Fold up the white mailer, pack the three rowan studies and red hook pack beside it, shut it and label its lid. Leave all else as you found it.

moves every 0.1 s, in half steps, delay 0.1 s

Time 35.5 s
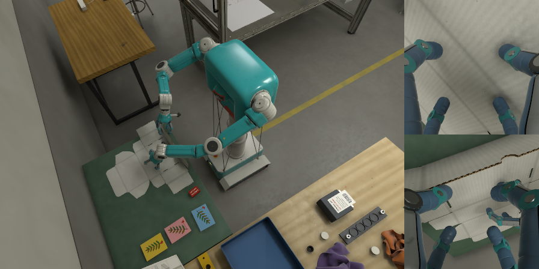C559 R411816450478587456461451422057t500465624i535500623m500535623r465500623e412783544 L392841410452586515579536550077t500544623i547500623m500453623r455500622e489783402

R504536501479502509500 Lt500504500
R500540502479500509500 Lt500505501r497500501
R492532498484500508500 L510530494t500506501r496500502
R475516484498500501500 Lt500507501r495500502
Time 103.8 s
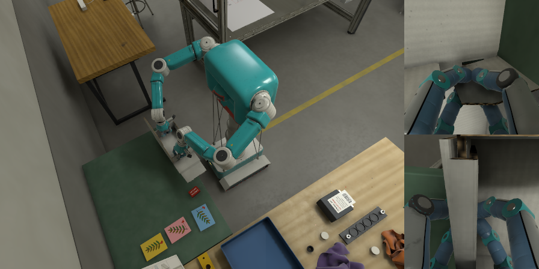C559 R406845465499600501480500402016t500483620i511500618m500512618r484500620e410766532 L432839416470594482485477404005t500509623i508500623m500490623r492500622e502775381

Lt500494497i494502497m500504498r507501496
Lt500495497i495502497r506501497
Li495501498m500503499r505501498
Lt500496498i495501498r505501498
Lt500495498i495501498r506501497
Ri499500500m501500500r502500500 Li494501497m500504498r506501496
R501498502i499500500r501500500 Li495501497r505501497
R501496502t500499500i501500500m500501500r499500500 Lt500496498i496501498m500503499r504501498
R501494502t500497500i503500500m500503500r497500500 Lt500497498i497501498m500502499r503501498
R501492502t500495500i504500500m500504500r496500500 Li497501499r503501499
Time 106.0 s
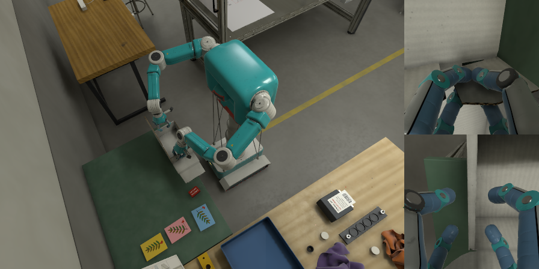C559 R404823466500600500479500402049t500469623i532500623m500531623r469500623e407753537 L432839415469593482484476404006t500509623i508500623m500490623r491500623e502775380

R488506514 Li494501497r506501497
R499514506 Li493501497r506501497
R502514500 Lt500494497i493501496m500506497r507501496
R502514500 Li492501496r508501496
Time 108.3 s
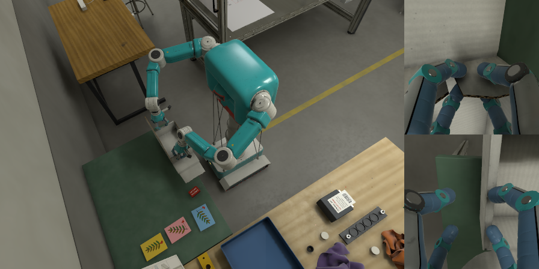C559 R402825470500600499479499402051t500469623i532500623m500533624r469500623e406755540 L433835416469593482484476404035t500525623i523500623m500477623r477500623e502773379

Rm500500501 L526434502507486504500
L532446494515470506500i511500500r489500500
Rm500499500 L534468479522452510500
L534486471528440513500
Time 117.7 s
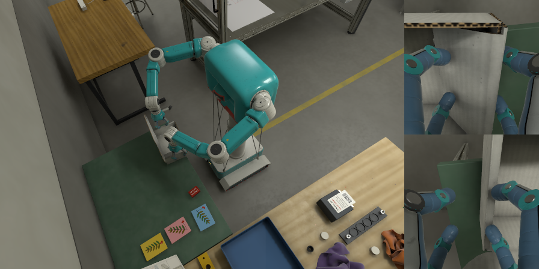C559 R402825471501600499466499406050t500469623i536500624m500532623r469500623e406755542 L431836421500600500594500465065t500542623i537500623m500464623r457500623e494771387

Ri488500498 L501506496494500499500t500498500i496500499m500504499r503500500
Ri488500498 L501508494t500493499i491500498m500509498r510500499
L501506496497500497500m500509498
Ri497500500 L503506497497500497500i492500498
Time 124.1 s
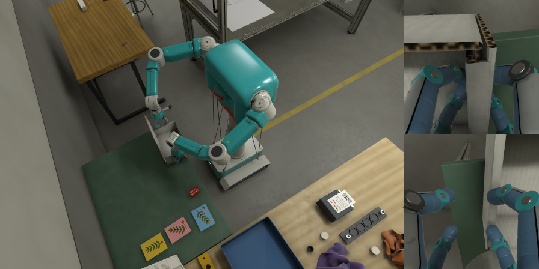C559 R402823472500600500466500406051t500469623i530500622m500533624r469500623e406753542 L433845417500600500594500465012t500517620i509500619m500491619r483500620e496776387

R509478547481492503500e490482582 L515498497500492500500
R513482575469488507500i501500501e494480624 L523496497500488500500e509504490
R517484582465486508500 L525494498500488500500r515500492e517494481
R515484565470488505500 L521494497500490500500t500497499i493500497m500508496r509500496
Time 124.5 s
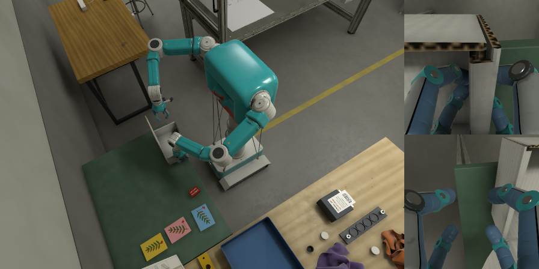C559 R404819485496598480474480406050t500469623i531500623m500532623r469500623e405749566 L437845417500600499596500472012t500517620i509500618m500491619r483500620e498776384

R508492533485494503500 L511496497500494500500i494500497
hold
hold
Lr508499496
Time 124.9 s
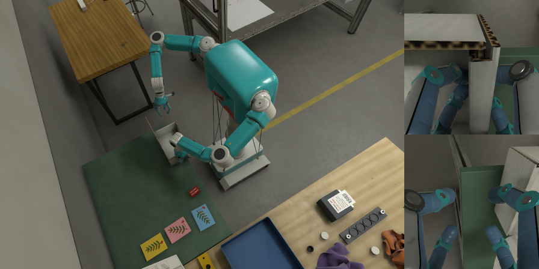C559 R405819489496596474477473407050t500469623i532500623m500532623r469500623e406749573 L438845416500600500597500474013t500517620i509500619m500491619r483500620e499775383

Lt500496498r508499496
R501498502 Lr508499496
L503496503r508499496
R503498503 Lr508499496
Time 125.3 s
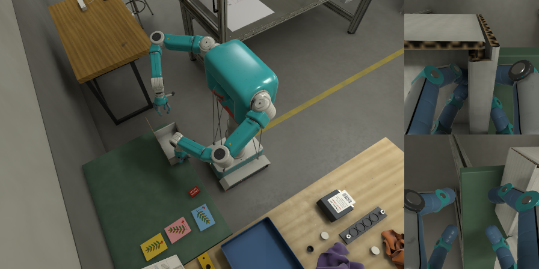C559 R405819489496596474476474406050t500469623i532500623m500532623r469500623e407749573 L438845417500600500597500474013t500517620i509500619m500491619r483500620e499775383

Li493499496r508499496
R502496500 Li493499496r508499496
L502498500i493499496r508499496
Li493499496r508499496
Li493499496r508499496 B507500500
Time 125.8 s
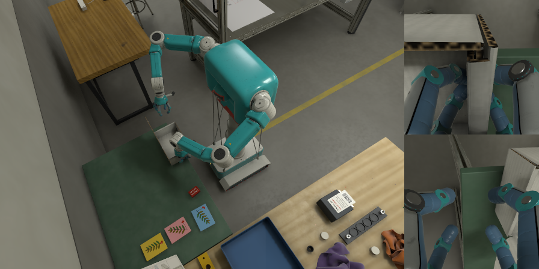C559 R405818489496596474476474406050t500469623i532500623m500532623r469500623e407749573 L438845417500600500597500474013t500517620i509500619m500491619r483500620e499775383

Li493499496r508499496 B520500500
Li494499496r508499496 B533500500
Lt500494497i491499495m500510494r511499495 B544500501
Lt500496498i494499496m500508495r508499496 B552500501
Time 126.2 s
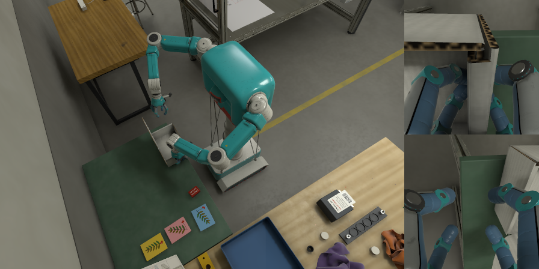C559 R396818484495596474476473407050t500469623i532500623m500532623r469500623e395749566 L429845411500600499597500474013t500517620i509500619m500491619r483500620e487775376

Li494499496r508499496 B557500501
Li494499496r508499496 B558500501
Li494499497r508499497 B554500501
B547500501
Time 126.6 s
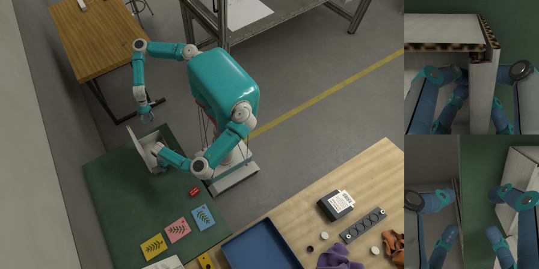C559 R375819471496596474476474406050t500469623i532500623m500532623r469500623e374749554 L407845399500600500597500474013t500517620i509500618m500491619r483500620e467775364

R505496503 B536500501
Li494499496r508499496 B522500501
Li494499496r508499496
Li494499496r508499496
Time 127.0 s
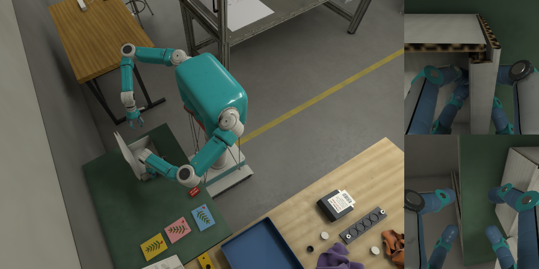C559 R363819465496596474477474406050t500469623i532500623m500532623r469500623e365749549 L396845392500600500597500474013t500517620i509500619m500491619r483500620e458775359

Li494499497r508499496
Li494499497r508499496
Li494499497r508499496
Li494499497r508499496
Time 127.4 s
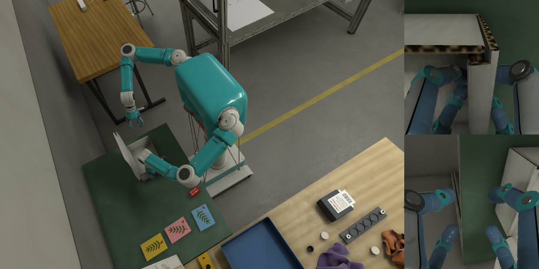C559 R363819465496596474477474406050t500469623i532500623m500532623r469500623e365749549 L396845392500600500597500474013t500517620i509500619m500491619r483500620e458775359

Li494499497r508499496
Li494499496r508499496
Li494499496r508498496
Li494498496r508498496
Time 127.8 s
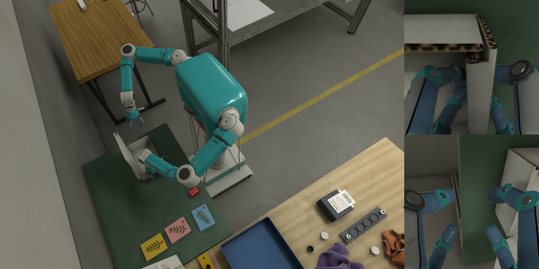C559 R364819465496596474477474406050t500469623i532500623m500532623r469500623e365749549 L397845392500600500597500474013t500517620i509500619m500491619r483500620e458775359

Lt500498499i496499498m500505497r505499498
L502496500t500499500i499500500m500501500r501500500
L500496498t500501500i501500500m500499500r499500500
L501496496t500503500i503500500m500497500r498500500
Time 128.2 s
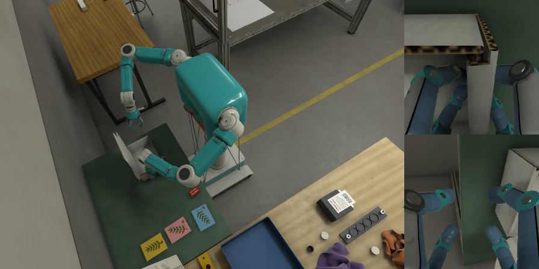C559 R364819465496596474477474406050t500469623i532500623m500532623r469500623e365749549 L397845392500600500597500474014t500518621i510500619m500490619r482500620e458775359

L503494497t500504500i504500500m500496500r497500500
L502494499t500507500i510500501m500490501r493500500
L502488499t500511502i517500503m500480503r487500502
L500470500t500509502i516500503r489500502
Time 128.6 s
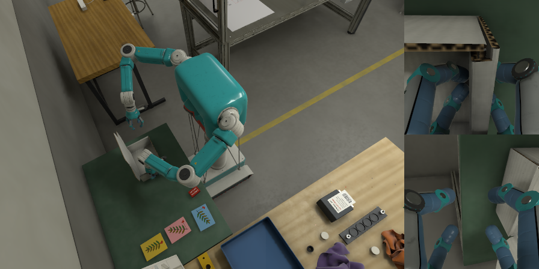C559 R364819465496596474477474406050t500469623i532500623m500532623r469500623e365749549 L397844392500600500597500474026t500523621i516500619m500484620r478500620e458775359

L500456500i512500503r493500502
L502452500t500503501i507500502m500494501
L502452500m500498501r499500501
L499450498m500499501
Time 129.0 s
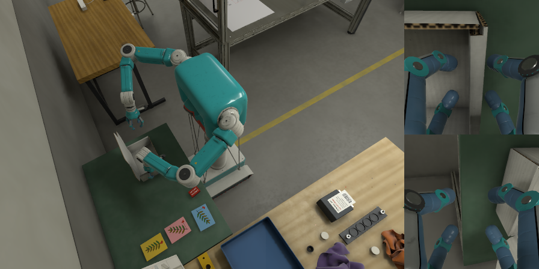C559 R364819465496596474477474406050t500469623i532500623m500532623r469500623e365749549 L397835392500600500597500474049t500531623i530500623m500469622r469500623e458770357

L495450497
L488448491i501500500
L488456481
L502476467
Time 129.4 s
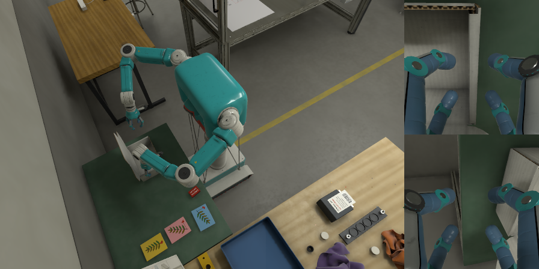C559 R364819465496596474477474406050t500469623i532500623m500532623r469500623e365749549 L395825390500600500597500474050t500531623i531500623m500468623r469500623e458765356

L510494466
L509506480
L503510495
L501512502
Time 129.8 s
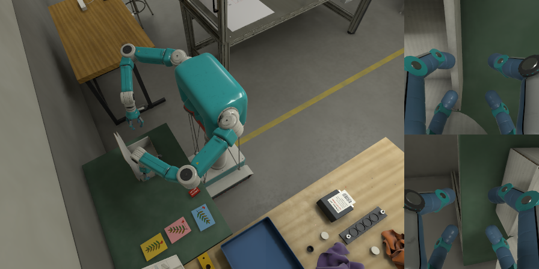C559 R364819465496596474477474406050t500469623i532500623m500532623r469500623e365749549 L396824384500600500597500474050t500531623i532500623m500468623r469500623e460765354

L501514502
L502514500
L502516500
L502516499
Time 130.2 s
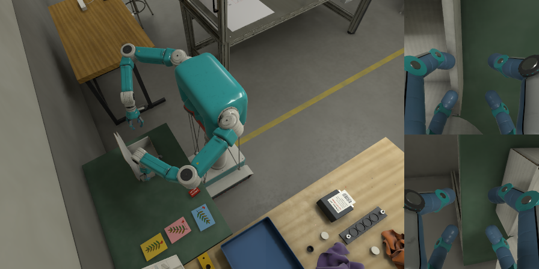C559 R364818465496596474477473406050t500469623i532500623m500532623r469500623e365749549 L396826385499600500597501474050t500531623i532500622m500468623r469500623e460766354

Li500500501
hold
Li500500502
hold
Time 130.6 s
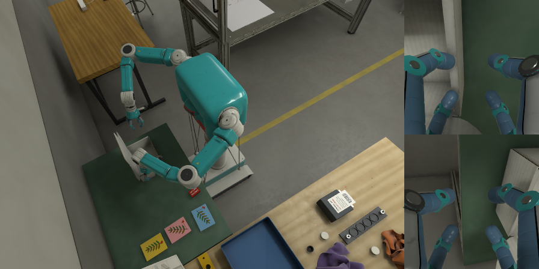C559 R364818465496596474477473406050t500469623i532500623m500532623r469500623e365749549 L396826385499600501597501474050t500531623i532500622m500468622r469500623e460766354

Lm500500501
hold
Li501500502
L504504499t500507500i509500502m500492501r493500500
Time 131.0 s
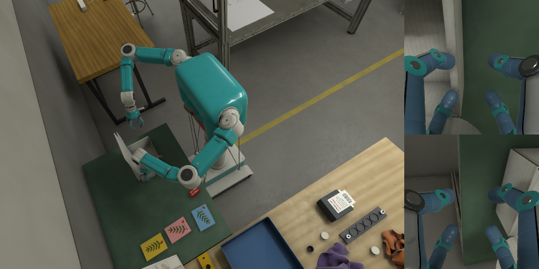C559 R364818465496596474477473406050t500469623i532500623m500532623r469500623e365749549 L396826385499600501597501474050t500531623i531500622m500468623r469500623e460766354

L504480499t500516500i520500502m500481501r484500500
L508456494t500523500i533500500m500468499r476500500e504470491
L519444480t500519500i524500499m500476499r480500500
L536456461t500512500i511500498m500488499
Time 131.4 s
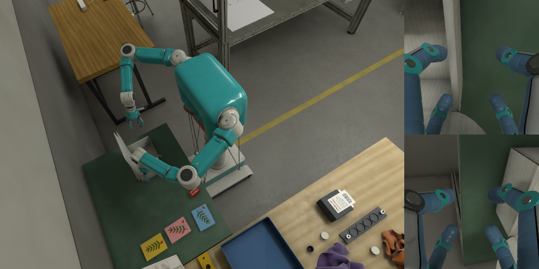C559 R364819465496596474477474406050t500469623i532500623m500532623r469500623e365749549 L397820383500600500597500474087t500549623i553500625m500448624r452500624e462761352

L554478439i500500499m500499500
L566494425m500502500
L568500422
L567502422500504500500r499500500
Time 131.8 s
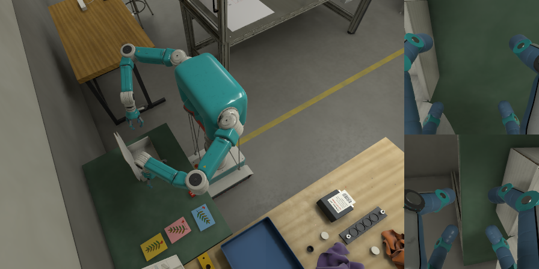C559 R364819465496596474477474406050t500469623i532500623m500532623r469500623e365749549 L409817370500600500597500474101t500557623i557500623m500442623r444500623e477759342

L561506420500512498500
L553510416500518498500
L545514410500526500500e562492482
L539518407500534500500e550494488
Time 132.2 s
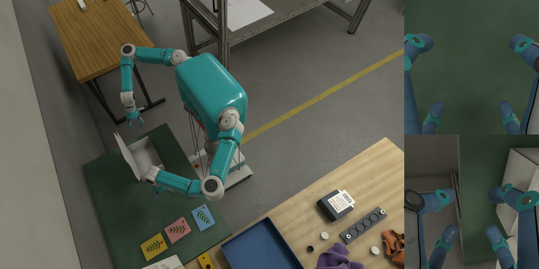C559 R364819465496596474477474406050t500469623i532500623m500532623r469500623e365749549 L421819351500600500593500464101t500557623i557500623m500443623r444500623e492758336

L535522406500540500500e541500492
L532522405500544500500e528504495
L531522407500544498500e519502497
L529522406500544500500
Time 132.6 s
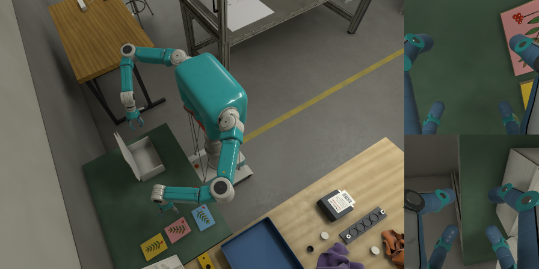C559 R364819465496596474477474406050t500469623i532500623m500532623r469500623e365749549 L428824330500600500578501438101t500557623i557500623m500443623r444500623e499758335

L531524407500544500500
L528518420498536500500
L514508460498520500500
L504500491
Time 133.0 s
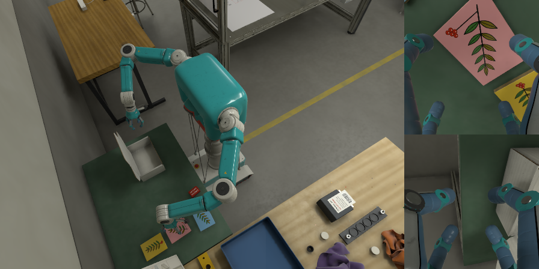C559 R364819465496596474477474406050t500469623i532500623m500532623r469500623e365749549 L434829312500600500558500419101t500557623i557500623m500443623r444500623e500760335

hold
hold
Lt500504500i503500501m500496500r498500501
Li513500498r488500498
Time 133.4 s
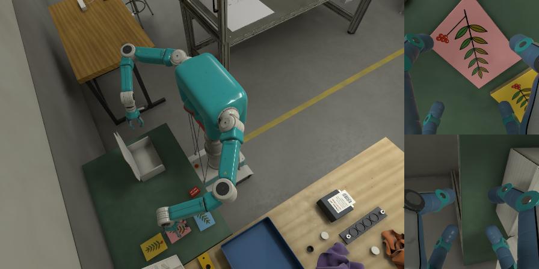C559 R364819465496596474477474406050t500469623i532500623m500532623r469500623e365749549 L434829312500600500557500418101t500557623i557500623m500443623r444500623e500760335

Lt500504500i515500496r484500496
Li515500496r484500496
Li512500496r488500496
Lr492500498
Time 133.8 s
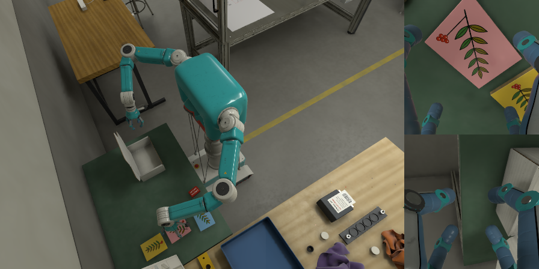C559 R364819465496596474477474406050t500469623i532500623m500532623r469500623e365749549 L434829312500600500557500418108t500561623i572500620m500439623r428500621e500760335

Li507500498r493500498
Li506500498r494500498
Li506500498r494500498
Li506500498r494500498
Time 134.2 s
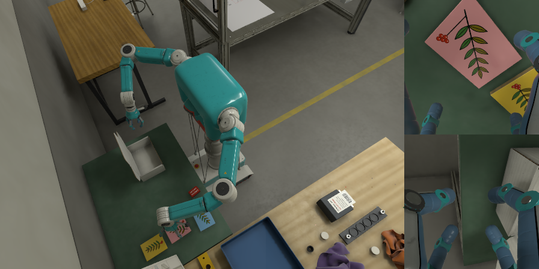C559 R364819465496596474477474406050t500469623i532500623m500532623r469500623e365749549 L434829312500600500557500418109t500561623i581500618m500439623r420500618e500760335

Li505500498r494500498
Li505500497r494500497
L502502500t500499500
L509528498500504500500
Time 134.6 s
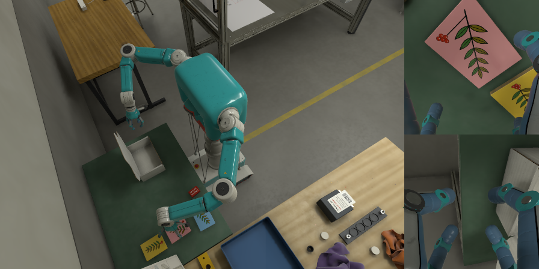C559 R364819465496596474477474406050t500469623i532500623m500532623r469500623e365749549 L434829312500600500557500418109t500561623i587500615m500439623r412500615e500760335

L517556498500506500500t500500499r499500499
L515558499500506500500t500501500
L509546498
L504538499
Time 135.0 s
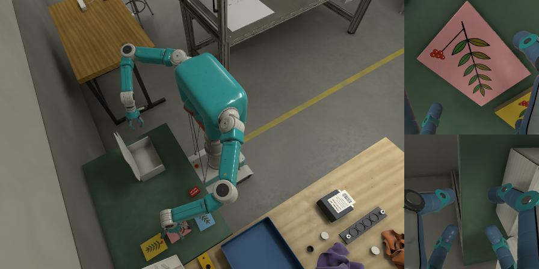C559 R364819465496596474477474406050t500469623i532500623m500532623r469500623e365749549 L436840311500600500554500416109t500561623i588500614m500439623r411500614e501766336

L501534502
L502520500
hold
hold
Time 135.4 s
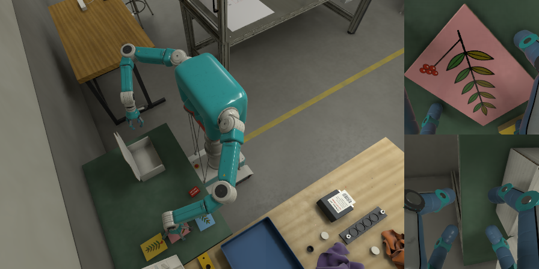C559 R364819465496596474477474406050t500469623i532500623m500532623r469500623e365749549 L437845311500600500554500416110t500562623i588500614m500438623r411500614e500769336

hold
L501498502
L501494502m500499500
Lm500499500
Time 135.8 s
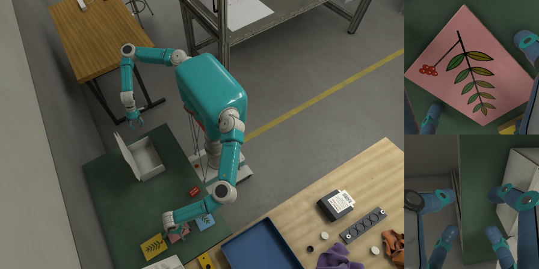C559 R364819465496596474477474406050t500469623i532500623m500532623r469500623e365749549 L437845311500600500554500416110t500562623i588500614m500439623r411500614e500768336

hold
hold
Lt500490501m500512502
hold
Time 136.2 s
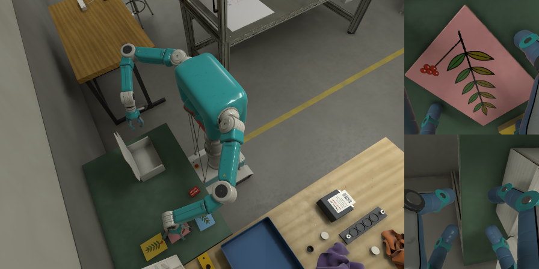C559 R364819465496596474477474406050t500469623i532500623m500532623r469500623e365749549 L437845311500600500554500416110t500562623i588500614m500438623r411500614e500768336

Lm500512501
Lt500494499m500512501
Lt500495499m500512500
Lt500495499m500512500
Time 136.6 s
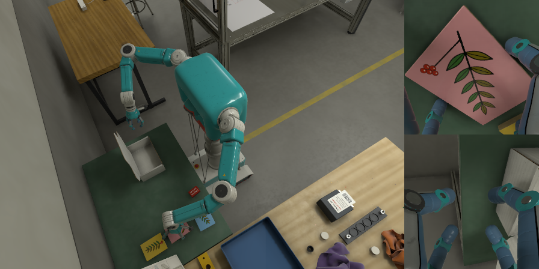C559 R364819465496596474477474406050t500469623i532500623m500532623r469500623e365749549 L437845311500600500554500416089t500551624i588500614m500449624r411500614e500768336

Lt500494499m500512500
Lt500492498
Lt500490498m500512499
Lt500487498
